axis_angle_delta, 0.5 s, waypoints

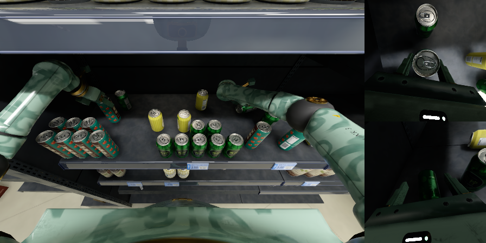R 610 -366 92, 31 -81 -50, -94 -35 -1, 92. L 522 365 140, 39 -14 -91, -33 -94 0, 57. Base. Head 0 50. Camera 89 0 525, 64 0 -77, 0 -100 0

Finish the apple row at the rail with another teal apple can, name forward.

right position: 0.0 0.0 0.0
left position: -6.7 -4.9 0.1; rotation: 0.00 0.00 -1.00 41.4; gripper: 4.7
base: 0.0 0.0 0.0
head: -0.1 0.0
